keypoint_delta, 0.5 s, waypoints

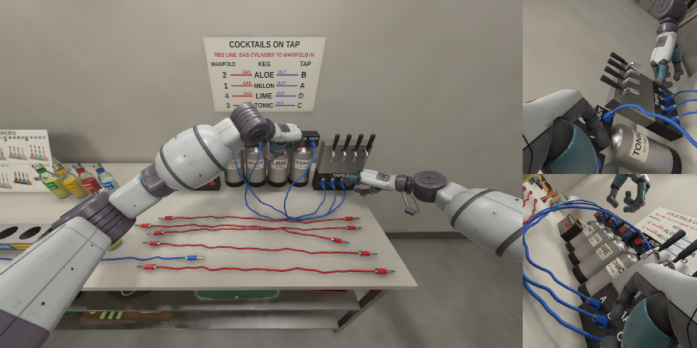R 401 524 577, -26 81 52, -79 -49 37, 13, tips 25 34 133, 26 81 135, 9 55 90. L 97 343 584, 7 85 52, -88 30 -38, 14, tips 24 -34 133, 26 -80 135, 8 -55 89. Base. Head 0 38. Camera 607, 0 62 79, 100 0 0

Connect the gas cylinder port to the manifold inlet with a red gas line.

R477486478526520457542532472t499502500i500500500m500499503 L345536452487515458468520473t500498500i500500500m501501503 B500500500
